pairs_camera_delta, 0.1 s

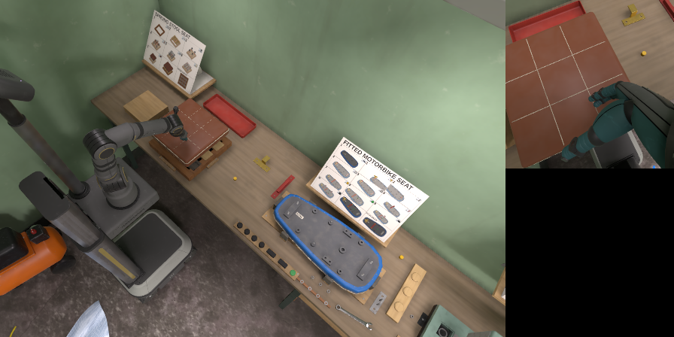R -372 -173 1543, -65 -10 76, 67 40 62, 79, tips 13 -6 105, 18 86 105, 3 85 105. Base. Camera 1515, 7 -50 -86

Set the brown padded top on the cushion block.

position x=+44 y=+11 z=+6 rotation rx=+0.9 ry=-0.6 rz=+9.1 grip=-1 thumb thumb_x=+0 thumb_y=+0 thumb_z=+0 index index_x=+0 index_y=+0 index_z=+0 middle middle_x=+0 middle_y=+0 middle_z=+0 | base forward=+0 left=+0 turn_left=+0.0
